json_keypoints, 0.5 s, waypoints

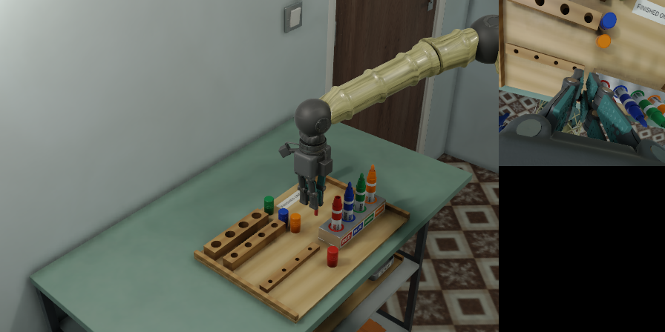R 738 -60 169, 0 0 -100, -5 -100 0, 8. Camera 42 979 1105, 54 -63 -56, -77 -64 -3
{"arm": {"points": [738.3, -59.0, 288.7, 738.9, -45.8, 168.7, 737.4, -73.3, 168.8]}}

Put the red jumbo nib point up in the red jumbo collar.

{"arm": {"points": [720.3, -121.7, 322.7, 720.4, -109.8, 202.6, 719.0, -135.4, 202.8]}}
